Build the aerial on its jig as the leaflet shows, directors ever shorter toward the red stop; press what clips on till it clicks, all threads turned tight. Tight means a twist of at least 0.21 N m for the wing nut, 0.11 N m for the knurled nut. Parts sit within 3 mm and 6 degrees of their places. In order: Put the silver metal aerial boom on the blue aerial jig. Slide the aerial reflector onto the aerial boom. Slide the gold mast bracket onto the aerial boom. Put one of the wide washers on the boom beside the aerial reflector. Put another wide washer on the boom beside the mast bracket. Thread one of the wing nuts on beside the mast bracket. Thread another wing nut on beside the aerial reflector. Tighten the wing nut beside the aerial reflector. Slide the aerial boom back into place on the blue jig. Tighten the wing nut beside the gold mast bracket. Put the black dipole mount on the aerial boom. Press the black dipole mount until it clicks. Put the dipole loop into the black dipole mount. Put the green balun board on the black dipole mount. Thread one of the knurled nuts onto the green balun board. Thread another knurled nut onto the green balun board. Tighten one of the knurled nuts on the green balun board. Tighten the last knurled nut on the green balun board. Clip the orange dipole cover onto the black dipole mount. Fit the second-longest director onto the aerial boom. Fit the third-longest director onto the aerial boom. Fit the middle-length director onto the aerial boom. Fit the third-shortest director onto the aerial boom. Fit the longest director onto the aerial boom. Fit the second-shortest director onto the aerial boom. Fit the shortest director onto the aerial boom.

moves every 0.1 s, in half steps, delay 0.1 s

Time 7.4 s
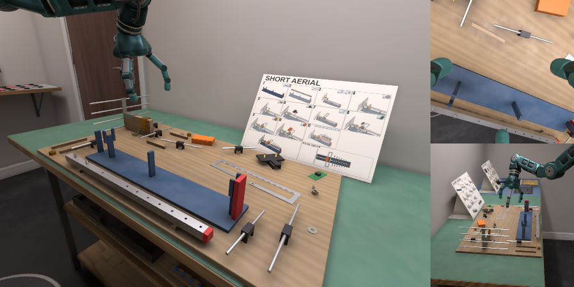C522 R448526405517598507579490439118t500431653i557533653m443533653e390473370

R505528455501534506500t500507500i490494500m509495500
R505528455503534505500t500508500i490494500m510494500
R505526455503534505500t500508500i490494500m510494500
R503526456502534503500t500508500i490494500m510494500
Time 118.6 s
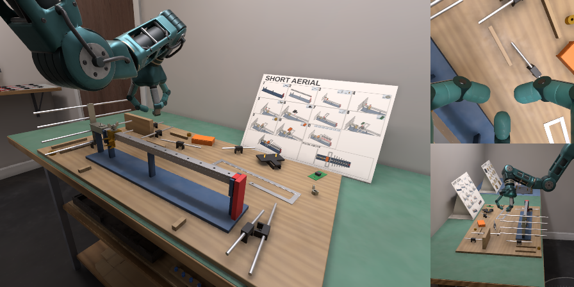C522 R459542414505597524600494504030t500477637i520512636m480511637e447501345

R612504548513448461500
R607504532508444460500
R599504516501442460500
R591506502493442462500
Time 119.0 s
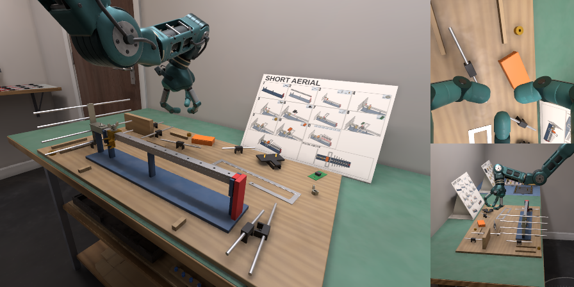C522 R479543424516592536589471534030t500477637i520512636m480511637e454494352

R584506490486440466500
R576504478480438472500
R571502467476438477500
R564500455472440485500
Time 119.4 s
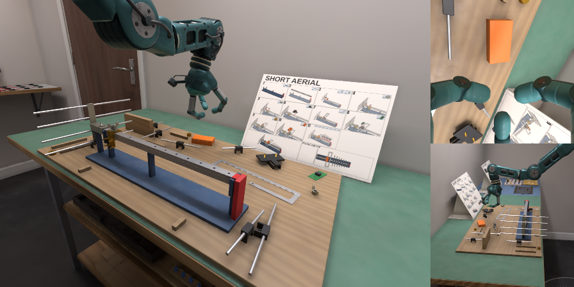C522 R499544422521591536553458574030t500477637i520512636m480511637e462485358

R558498445468440490500
R555496433463440497500
R551494423462442503500
R548490411461444510500
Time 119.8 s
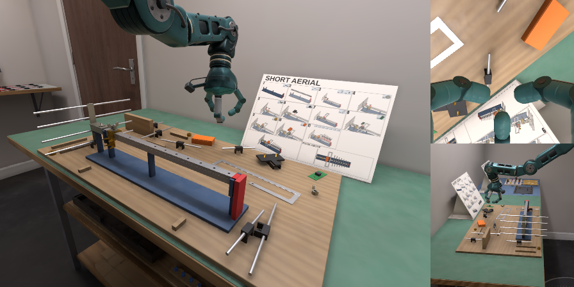C522 R511544409512597522513477596030t500477637i520512636m480511637e469478360

R551488404462444514500
R569488414473440510500
R589494431486434504500
R598498439494430499500
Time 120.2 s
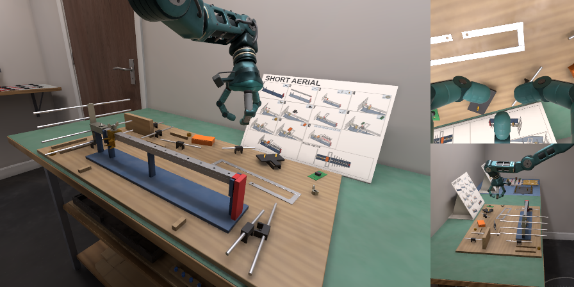C522 R522542393501600503478497598030t500477637i520512636m480511637e474475359

R599498440498430497500
R599500436499430498500
R600498433501430497500
R597500425501430497500
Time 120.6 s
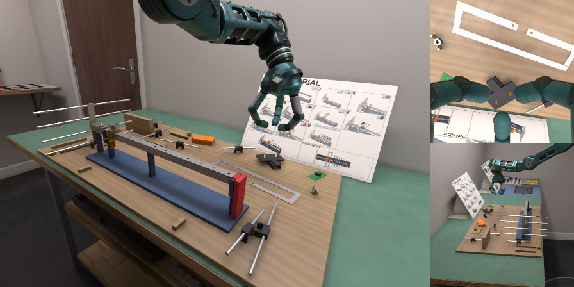C522 R545541378499600500429499571030t500477637i520512636m480511637e483477347

R592500424501432497500
R576498433501444497500
R555498449502458496500
R530500472502476496500
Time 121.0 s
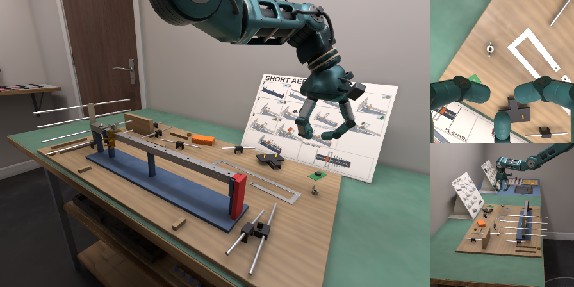C522 R562541363499600499406500534030t500477637i520512636m480511637e489478337

hold
R501500502
hold
hold
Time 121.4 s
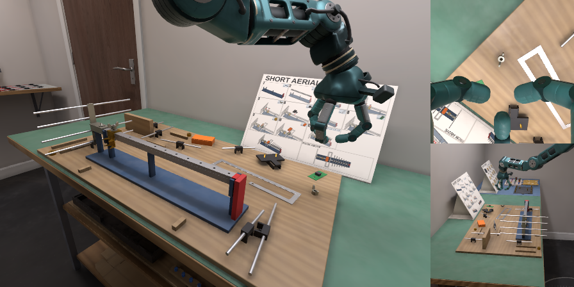C522 R565541361500600500404500528030t500477637i520512636m480511637e489479336

hold
R500508500e500506500
R500522500e500520500
R498536501e500534500
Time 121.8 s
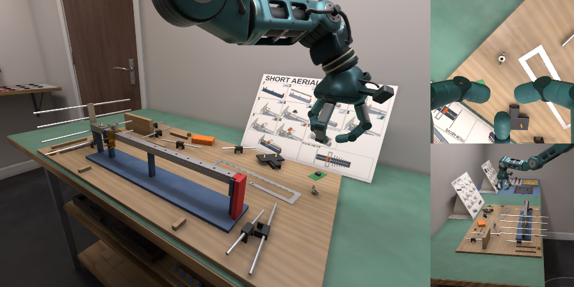C522 R565541361501600500404501528030t500477637i520512636m480511637e489479336

R498548501e502540499
R500552500e503538501
R500546500e503538501
R502538499e502538499
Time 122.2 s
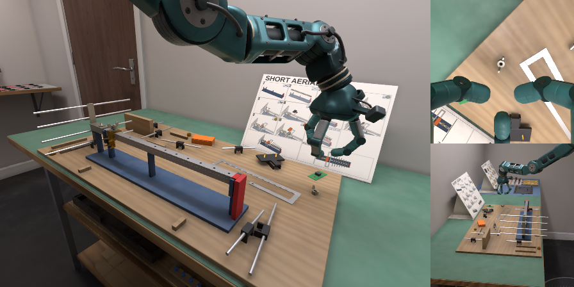C522 R565552361500600500404500528030t500477637i520512636m480511637e489488336

R500536500e500540500
R500538500e500540500
R498540501e500540500
R500538500e500538500
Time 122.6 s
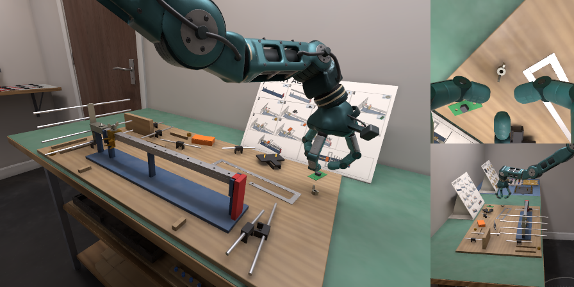C522 R565560361501600500404501528030t500477637i520512636m480511637e489496336

R500538500e502538499
R500536500e502538499
R500536500e500538500
R500528500e500540500
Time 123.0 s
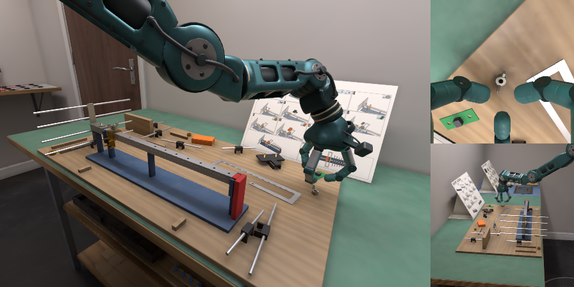C522 R565568361501600500404501528030t500477637i520512636m480511637e489504336

R500516500e500532500
hold
hold
hold
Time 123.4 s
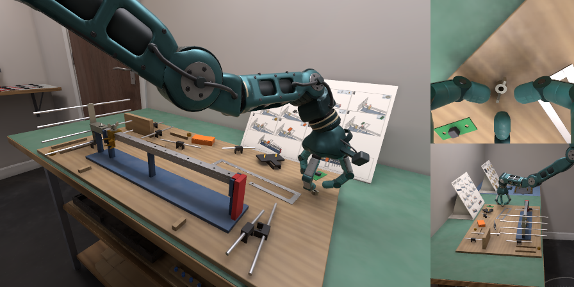C522 R565571361501600500404501528030t500477637i520512636m480511637e489508336

hold
R500502500500488500500
R499504498500476500500
R500504496500470500500
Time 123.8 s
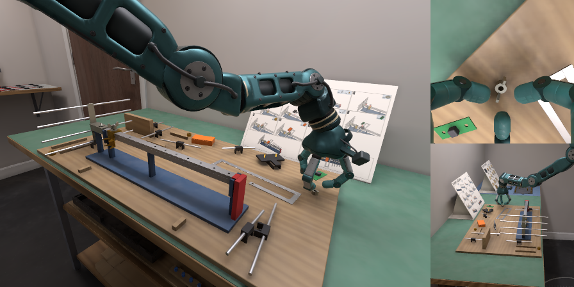C522 R565571361501600500403501525030t500477637i520512636m480511637e489509335

R501504497500472500500
R499512498501482502500
R500518500
R500522500
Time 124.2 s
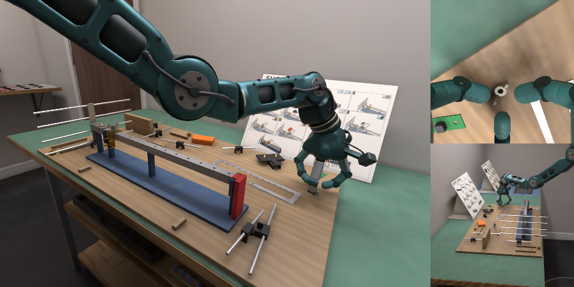C522 R565573360500600500400500506030t500477637i520512636m480511637e488511333

R500520500
R500516500
R500512500
R500506500
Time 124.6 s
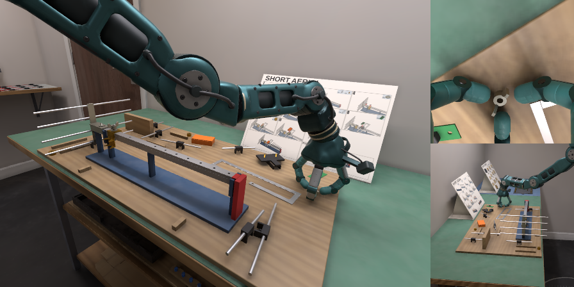C522 R565577360500600500400500507030t500477637i520512636m480511637e488511333

hold
Rt500503500i498499500m503499500
Rt500506500i496498500m504497500
hold
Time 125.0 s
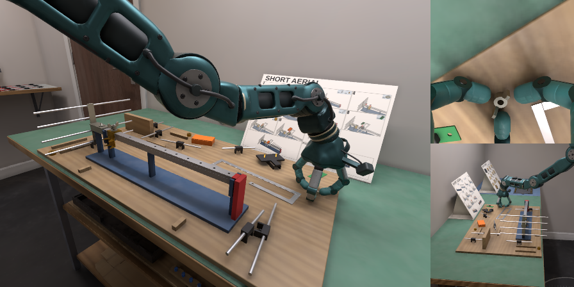C522 R565577360500600501400500507025t500480636i518511636m482510637e488511333

Rt500504500i496498500m504497500
Rt500503500i496498500m504497500
Rt500503500i496498500m504497500
Rt500504500i496498500m504497500
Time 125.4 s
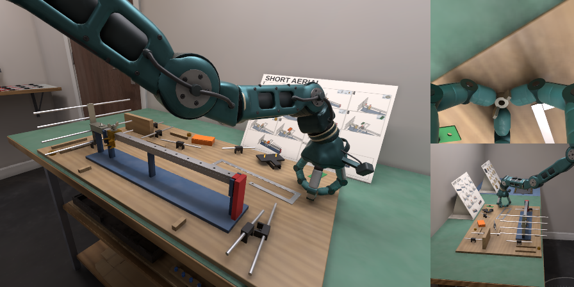C522 R565577360500600501400500507017t500484636i515508636m486508637e488511333

Rt500499500i496498500m504497500
Ri496497500m500500499
Ri495497500m499500500
Ri495497500
